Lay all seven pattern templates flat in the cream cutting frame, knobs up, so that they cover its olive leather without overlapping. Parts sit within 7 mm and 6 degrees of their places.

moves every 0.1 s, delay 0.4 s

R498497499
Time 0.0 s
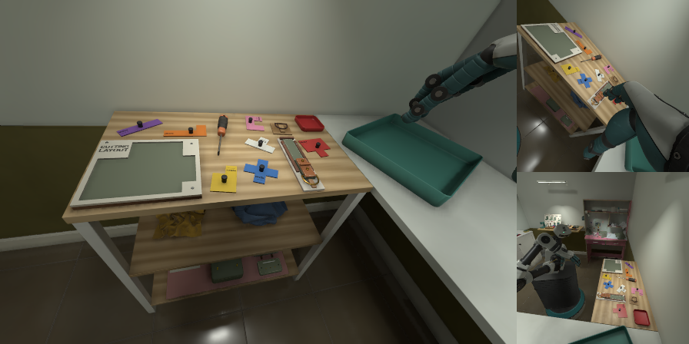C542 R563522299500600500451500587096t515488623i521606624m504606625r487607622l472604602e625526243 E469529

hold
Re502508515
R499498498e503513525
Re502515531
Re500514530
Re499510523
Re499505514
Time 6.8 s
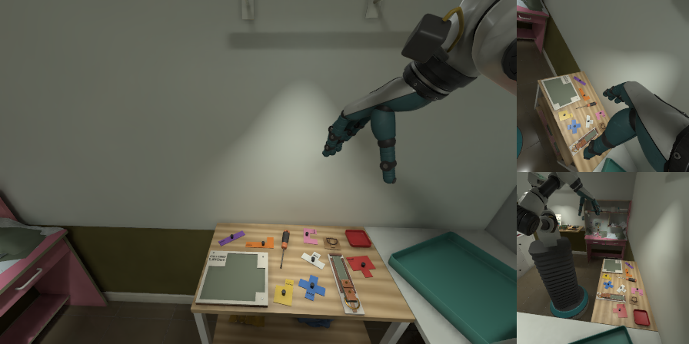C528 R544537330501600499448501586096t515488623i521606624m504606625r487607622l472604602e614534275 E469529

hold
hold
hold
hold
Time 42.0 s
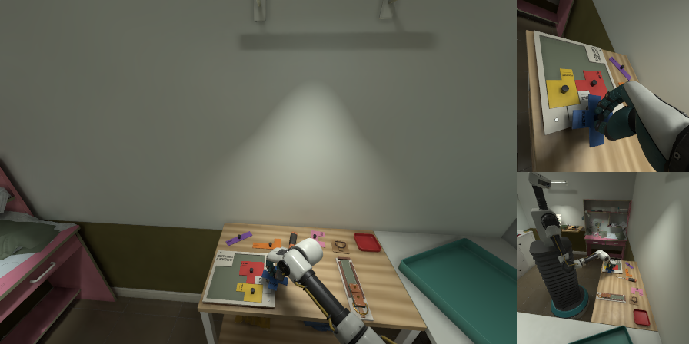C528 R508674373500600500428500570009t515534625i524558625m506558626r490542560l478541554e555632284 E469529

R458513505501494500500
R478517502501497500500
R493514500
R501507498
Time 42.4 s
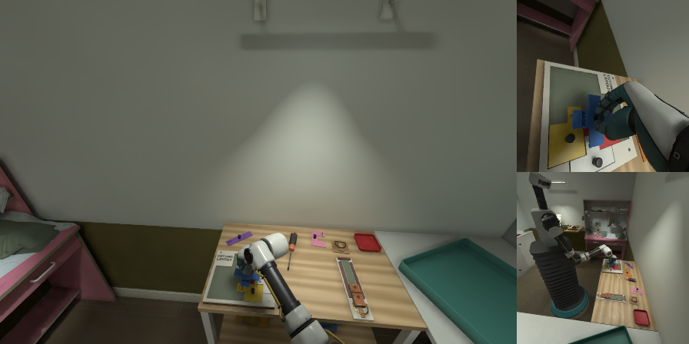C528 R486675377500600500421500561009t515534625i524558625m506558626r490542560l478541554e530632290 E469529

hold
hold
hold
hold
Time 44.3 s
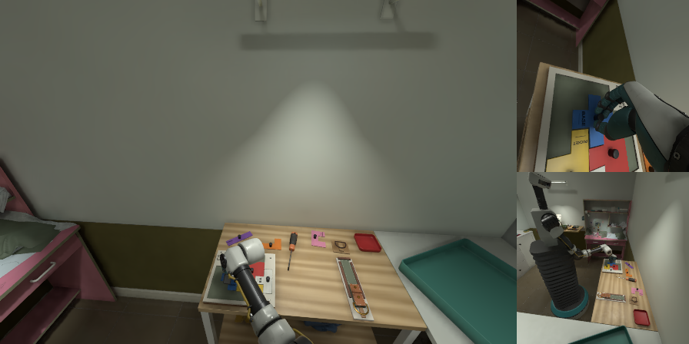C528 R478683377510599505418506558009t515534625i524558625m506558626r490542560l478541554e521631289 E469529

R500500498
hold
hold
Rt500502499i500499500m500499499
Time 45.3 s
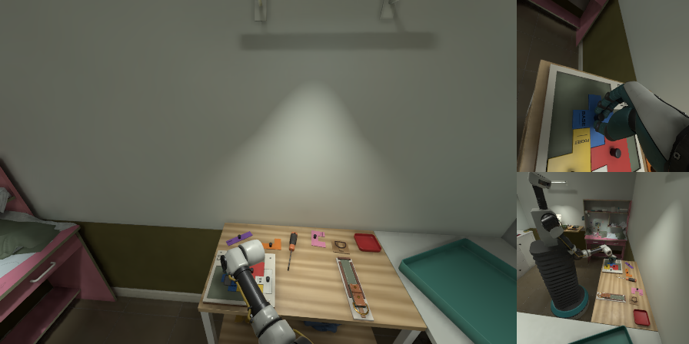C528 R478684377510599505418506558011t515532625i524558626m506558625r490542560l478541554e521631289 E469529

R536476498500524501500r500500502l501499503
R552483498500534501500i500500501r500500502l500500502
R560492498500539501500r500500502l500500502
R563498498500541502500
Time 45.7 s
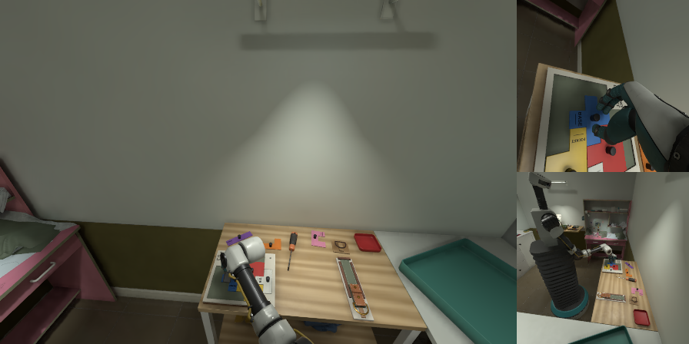C528 R481678377510599504422505563027t515526625i524568625m506568625r490541562l478540557e523632288 E469529

R564499498500542502500r500499501
R564499498500543502500r500499501
R563499498500542501500
R563499498501543501500
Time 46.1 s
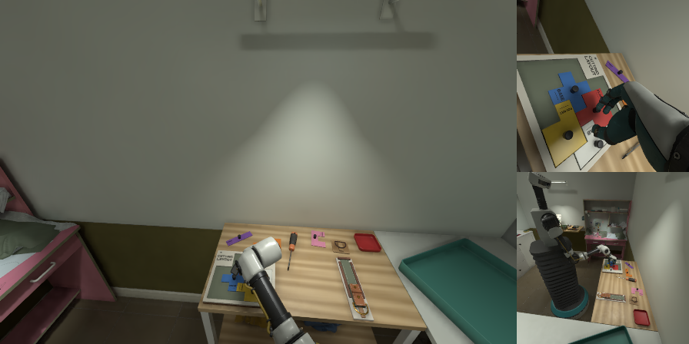C528 R504675377509600499464504593027t515525625i524568626m506568625r490541565l479539559e537636281 E469529

R564499498501543500500
R564499498501542500500
R564498498501542500500
R564499497501543500500
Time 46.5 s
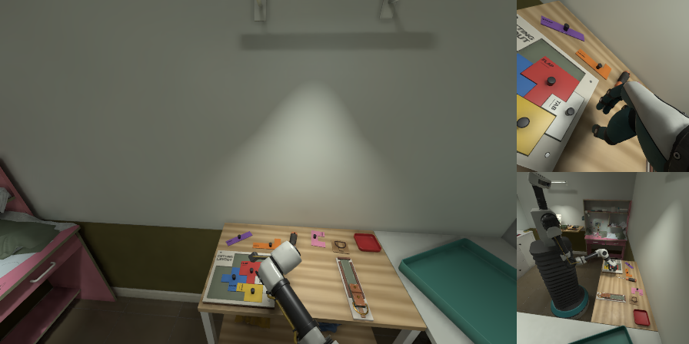C528 R530674376504600496523503597027t515525625i524568626m506568625r490540566l479539560e551635280 E469529

R563499498502543500500
R563499498502543500500
R563498498502542500500
R561498498501541499500
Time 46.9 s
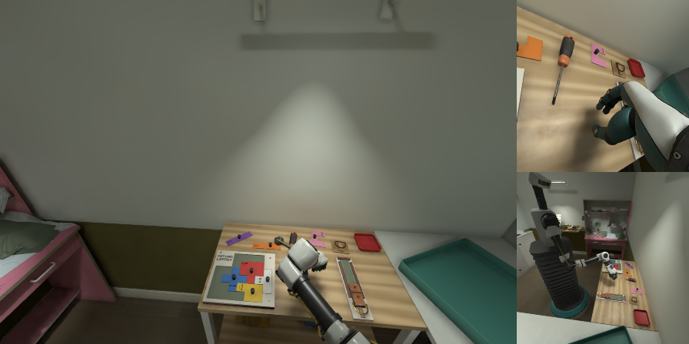C528 R556675375501600496574502568027t515525625i524568626m506568625r490540566l479539560e563630283 E469529

R556498497501538499500
R542497498501529499500
R527498498500519499500
R512498498500509499500
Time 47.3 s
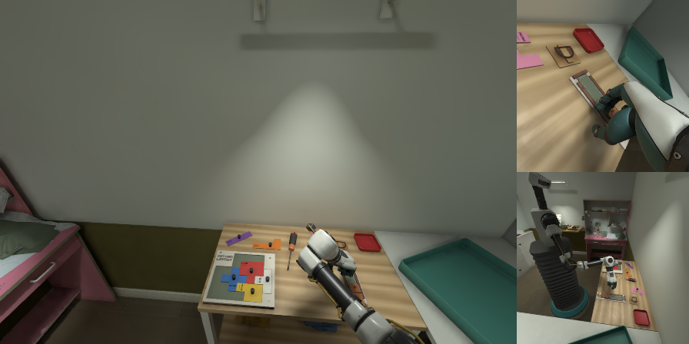C528 R582675375499600499599501514027t515525625i524568626m506568625r490540566l479539560e572623291 E469529

hold
hold
hold
hold
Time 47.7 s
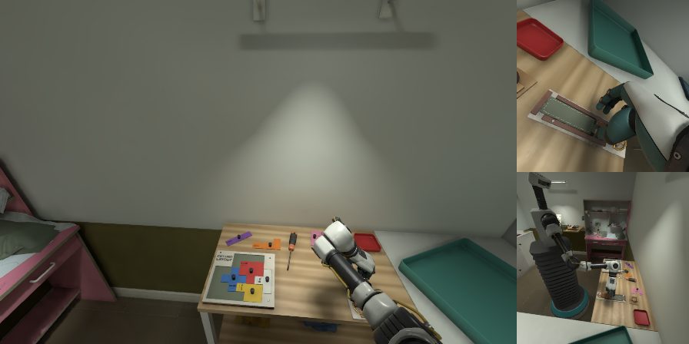C528 R595675374500600500599500484027t515525625i524568626m506568625r490540566l479539560e573618297 E469529

hold
R499499500
hold
R499498500
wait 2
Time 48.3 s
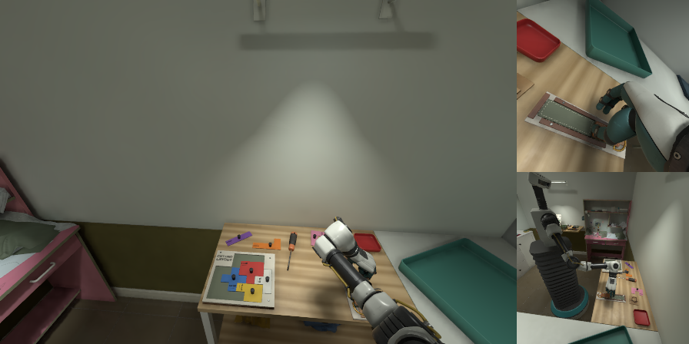C528 R595675374500600500599500484027t515525625i524568626m506568625r490540566l479539560e573618297 E469529

hold
B500499503
B501497513
B503494528
B505492544
B507489556
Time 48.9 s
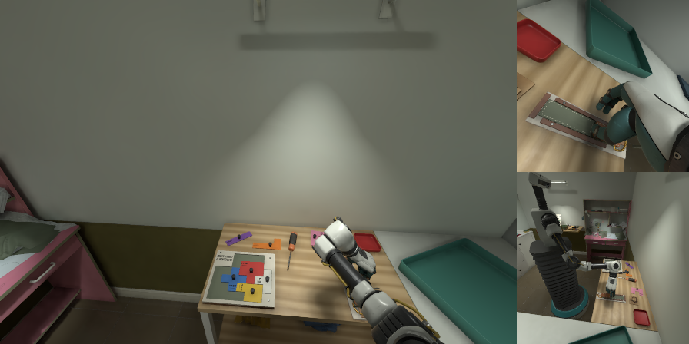C528 R595675374500600500599500484027t515525625i524568626m506568625r490540566l479539560e573618297 E469529

B509487565
B510485572
B510485576
B509485576
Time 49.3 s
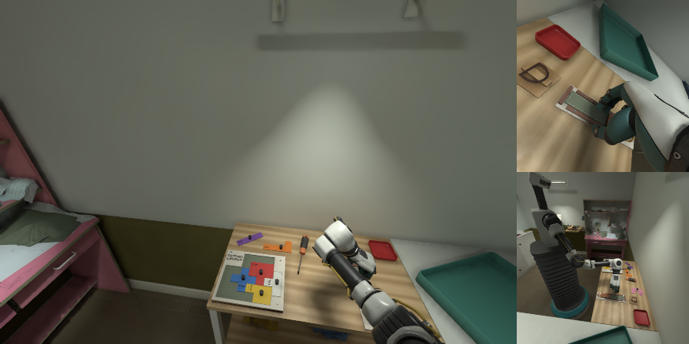C528 R595675375500600500599500484027t515525625i524568626m506568625r490540566l479539560e573618298 E469529

B509486572
B508487567
B507490556
B505492544
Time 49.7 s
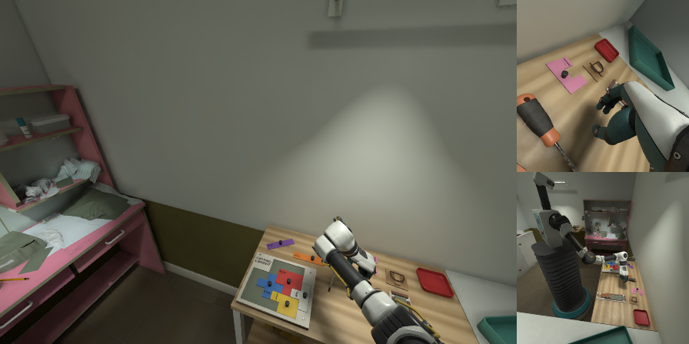C528 R595675374500600500599500484027t515525625i524568626m506568625r490540566l479539560e573618297 E469529

B504494530
B502497514
hold
hold
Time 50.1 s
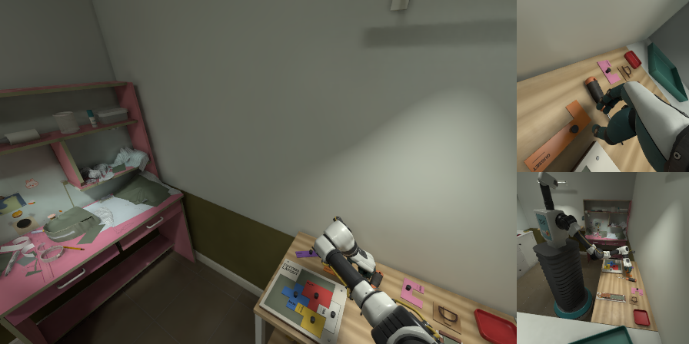C528 R595675374500600500599500484027t515525625i524568626m506568625r490540566l479539560e573618296 E469529

hold
hold
hold
E499500
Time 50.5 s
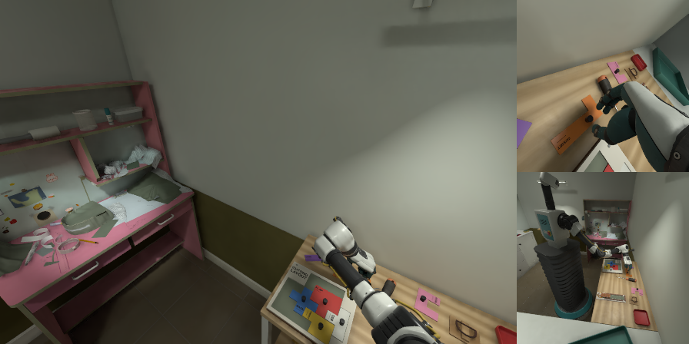C528 R595675374500600500599500484027t515525625i524568626m506568625r490540566l479539560e573618297 E469529

E486507
E459521
E425538
E397552
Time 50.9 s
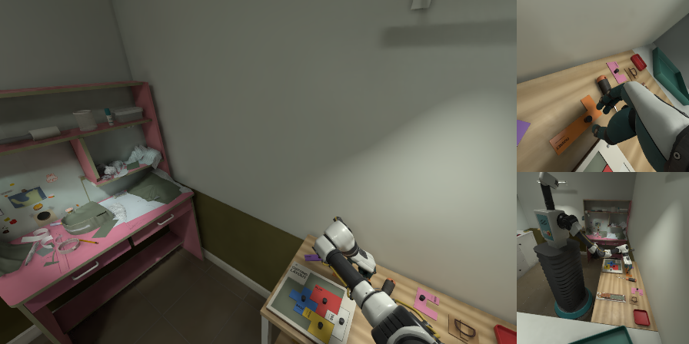C528 R595675374500600500599500484027t515525625i524568626m506568625r490540566l479539560e573618297 E469529

E384558
E392554
E418541
hold
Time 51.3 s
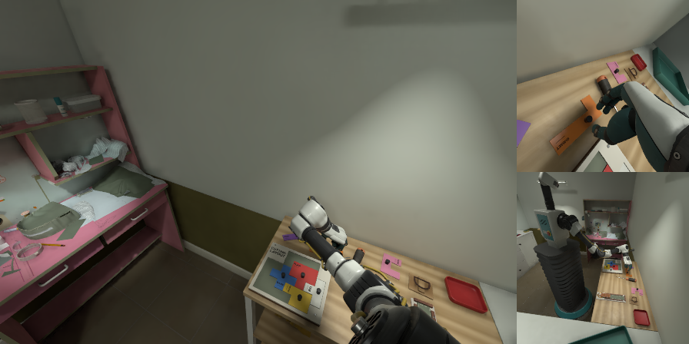C535 R558672393500600500600500508027t515525625i524568626m506568625r490540566l479539560e555616313 E455536

hold
hold
hold
hold
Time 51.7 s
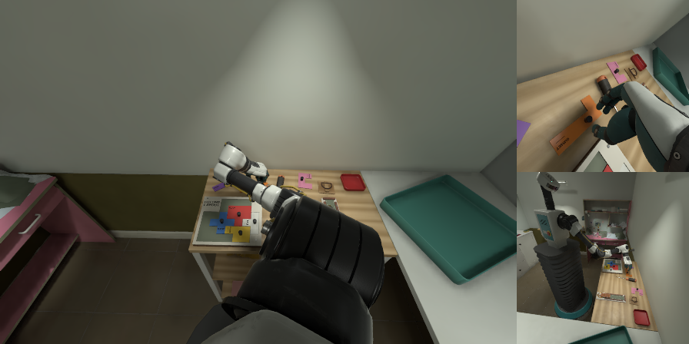C546 R492668404500600500590500544027t515525625i524568626m506568625r490540566l479539560e519612329 E433547

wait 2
R501505499
R501511500
R501515500
R501513500
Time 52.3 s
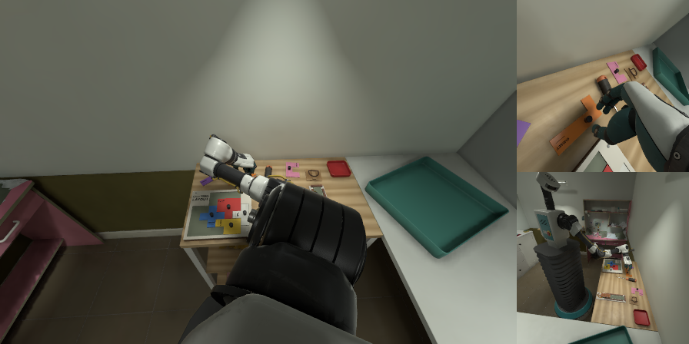C547 R487668404500600500588500547027t515525625i524568626m506568625r490540566l479539560e517612330 E432547

R501508499
hold
R500499499
hold
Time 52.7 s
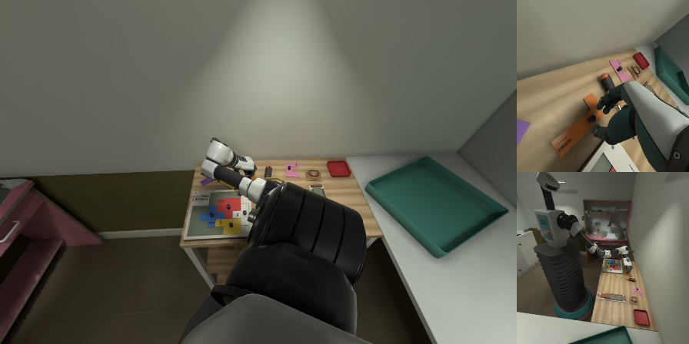C547 R488673405500600500588500547027t515525625i524568626m506568625r490540566l479539560e514613328 E432547

hold
R501504500t500506500i500493500m500495500
R501510502
R501512501t500506500i499493500m500495500
R500508500t500505500i499493500m500495500
R500503499t500505500i500493500m500495500
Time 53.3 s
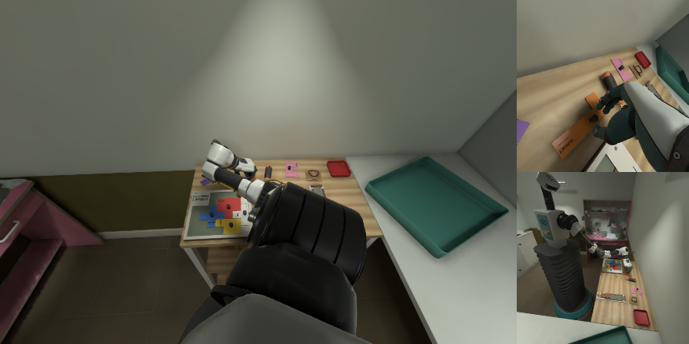C547 R488675405500600500588500547027t515526625i524567626m506568625r490540566l479539560e513613328 E432547

Rt500505500i500493499m500495500
Rt500500499i500498499m500497500
Rt501506498i499496499m500498499
Rt501512496i499494498m500496497r500500497l500500498
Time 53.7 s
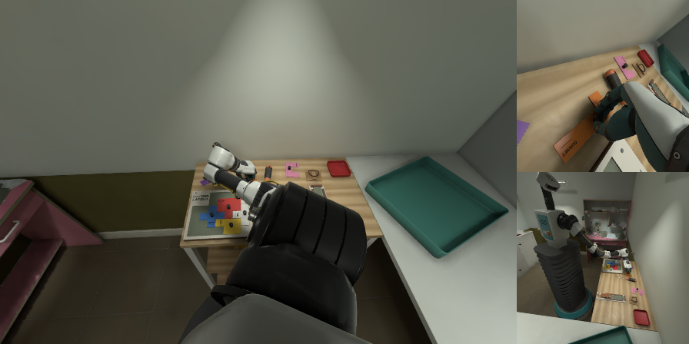C547 R489680406500600500588500547011t515533625i524558626m506561625r490540566l479539560e510614327 E432547

Rt502516495i498493497m500495497l501500497
Ri498493497r500500497
Rt502514496m500494498r500500497l501501497
R500497499t502512497m500495498r500500497
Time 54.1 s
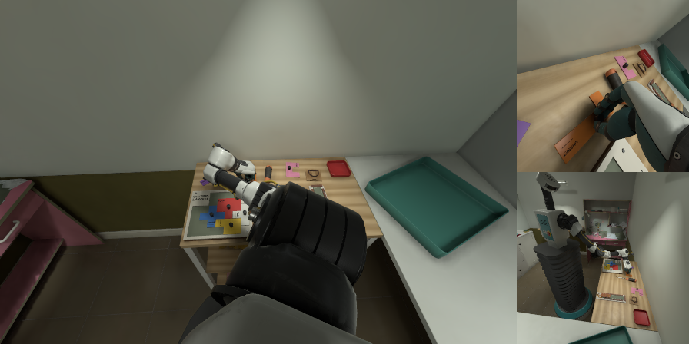C547 R488680406500600500588500547008t515534624i524556626m506559626r490540566l479539559e510614327 E432547

R500491499t501510497i499494498m500496498r500500497l500500498
R499483499500497500500t501508497i499495498r500500497l500500498
R494475499500486500500t501507498i499495499l500500498
R488472498500473500500i499496499m500497499r499501499l500501498
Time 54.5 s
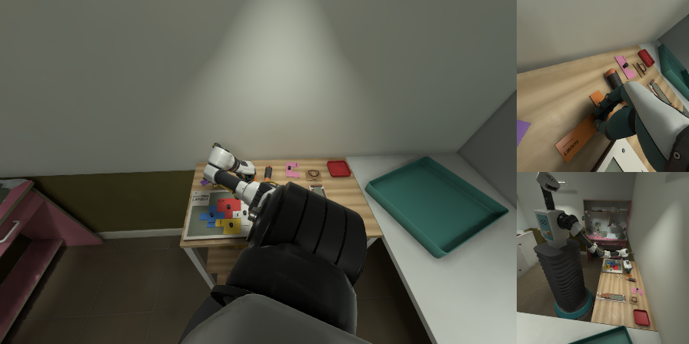C547 R488680406500600500588500547007t515535624i524555626m506559625r490540561l479540556e510614327 E432547

R482476497500462500500t501506499l500501499
R480484496500456500500r500502500l500501500
R480491496500454500500i499497499r500501501l500500501
R480494495500453501500
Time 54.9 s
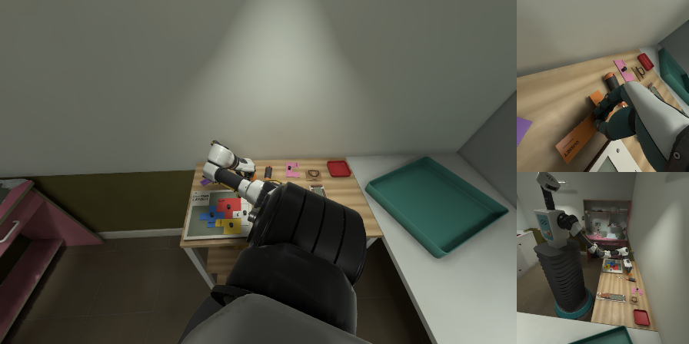C547 R487673406500600500582500558007t515535624i524555626m506559625r491540558l479540553e519613328 E432547

R480496494500453501500t502506498
R481497493500453501500r500500501l501500501
R483498491501454501500
R485498490501454501500
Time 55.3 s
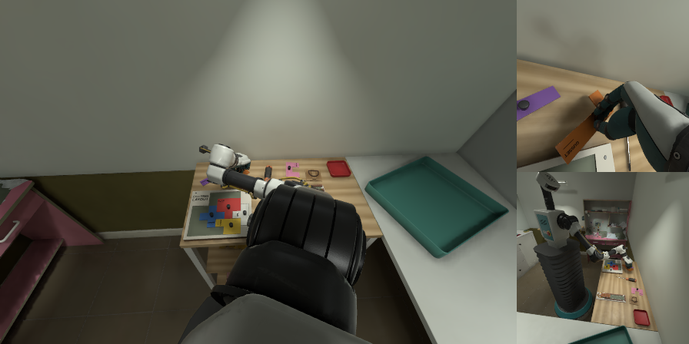C547 R479667405501600500533500594008t515534625i524555626m507559625r490542559l478541553e534609329 E432547

R487499488500455500500t501505499
R488498488500456500500
R490498488500461501500
R493498489500466501500m500498499
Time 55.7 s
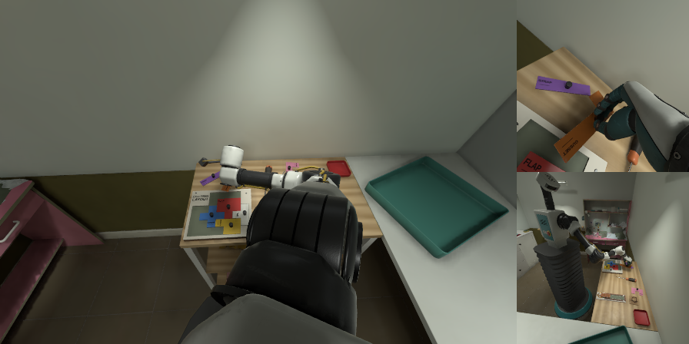C547 R471667402500600500468500595008t515534624i524555626m507559625r490542560l479541554e545600333 E432547

R495498490500470500500
R495498489500470500500
R495498487500470500500
R496499486500469500500
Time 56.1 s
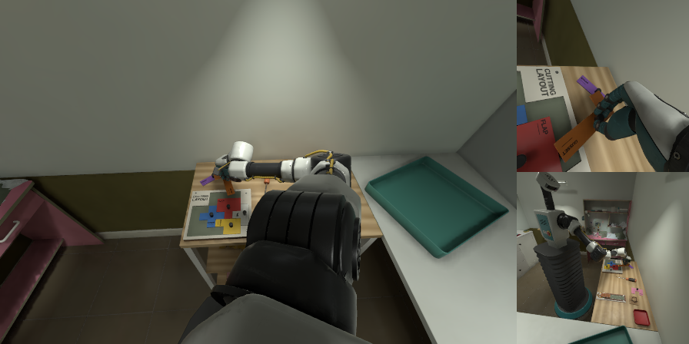C547 R467667397500600501420500561008t515534625i524555626m507559625r490542560l479541554e547591338 E432547

R496500485500466500500
R495500482500463500500
R495502480499462500500
R496507481500464500500
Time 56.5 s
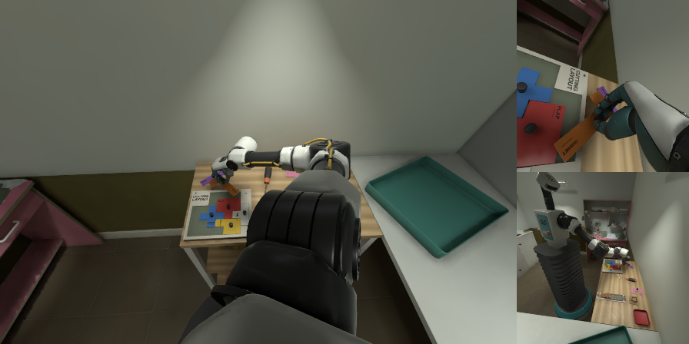C547 R465667392500600501403500523008t515534625i524555626m507559625r490542560l479541554e545587341 E432547

R496511484500470500500
R498514491500483500500
R499512496
R501506499
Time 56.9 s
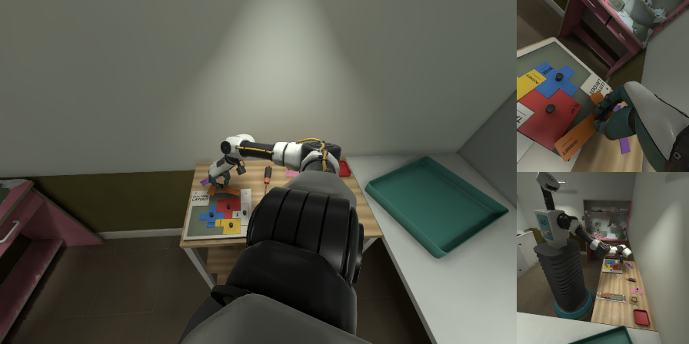C547 R463669386500600500404500472008t515534625i524555626m507559625r490542560l479541554e536593341 E432547

hold
R501498499
hold
hold
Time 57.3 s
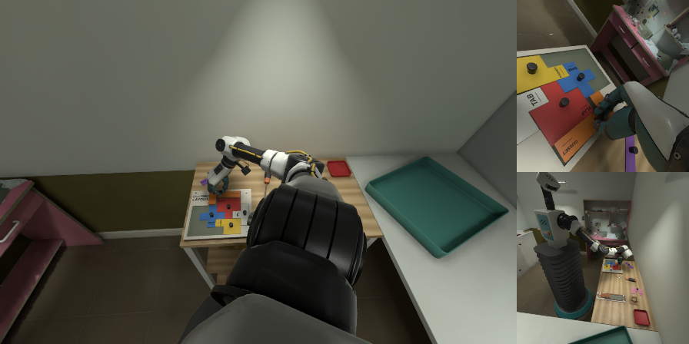C547 R463674383499600500412499452008t515534625i524555626m507559625r490542560l479541554e530599339 E432547

R500499501499499497500
R499500502497497495500
R498500501
R499501499
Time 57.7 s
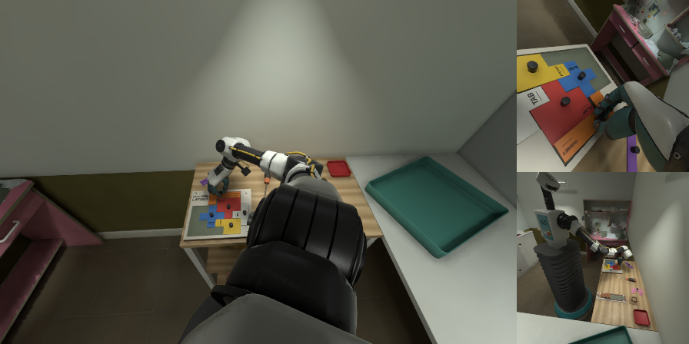C547 R463675383500600500412500453008t515534625i524555626m507559625r490542560l479541554e530599339 E432547

R501501499
R501501499500500500500
R500500499
R499500499500501500500
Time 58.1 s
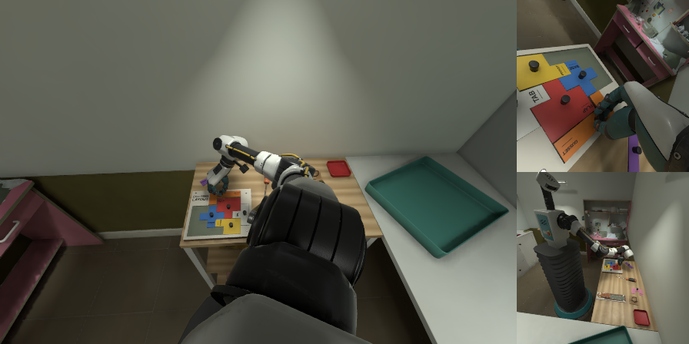C547 R463675383504600497413502450008t515534625i524555626m507559625r490542560l479541554e525601338 E432547

R499500499
hold
R500499498
hold
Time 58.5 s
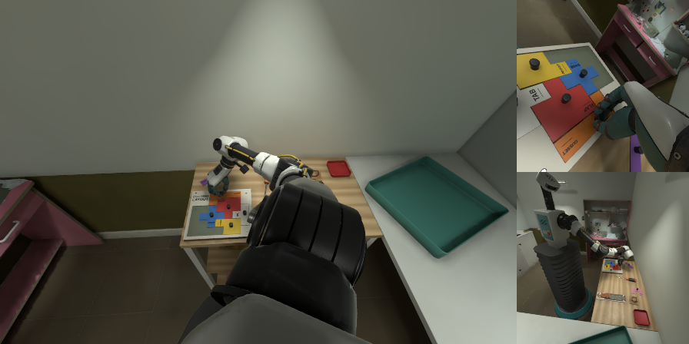C547 R463676384504600497413502450008t515534625i524555626m507559625r490542560l479541554e523602338 E432547

hold
hold
Rt500504499i499498499m500499500
R500500499t500501500i500499500
R500499499t500499500i500501500m500501500
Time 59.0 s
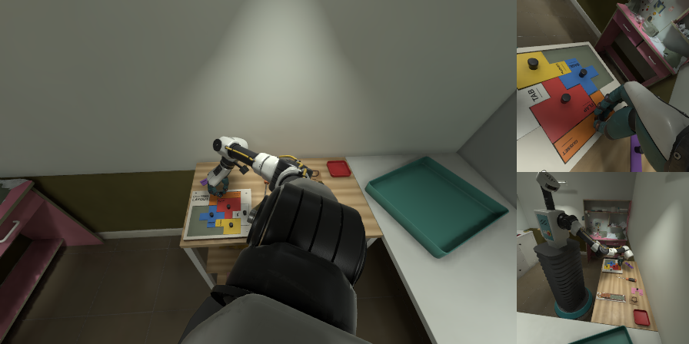C547 R463677384504600497413502451008t515534625i524555626m507559625r490542560l479541554e523602338 E432547

R500497498t500497500i500503500m500503500
R500492498t500495500i500505500m500505500
R499486501500502500500t500491500i500514499m500511500r500500502l500500502
R495481510500511500500t500494500i500510500m500506500r500499504l500500503
R491481519501522501500r500499505
R486487528501531501500t500500499i499500500r500499503
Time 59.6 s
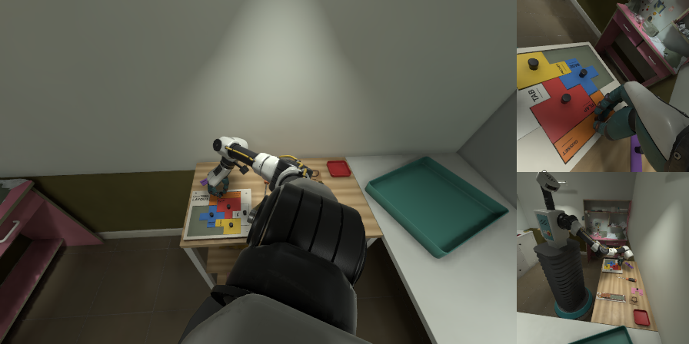C547 R463676383504600497413502451014t515531625i524559626m507562625r490542560l479541554e524601338 E432547

R484493534501537501500r500500502l500500501
R481498536502541501500r500500501
R481499536503541501500l500499501
R482503534502538500500
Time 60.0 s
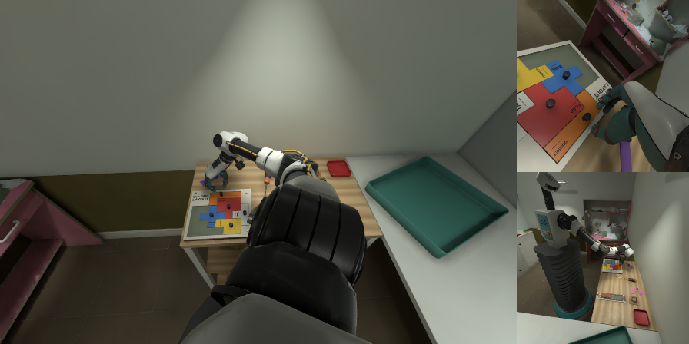C547 R459670391503600497403502476028t515525625i524568626m507568625r490540565l479541557e527598340 E432547

R484506530502534500500l500499501
R489510520502524500500
R494511510502513500500
R498507502501505499500l501500501
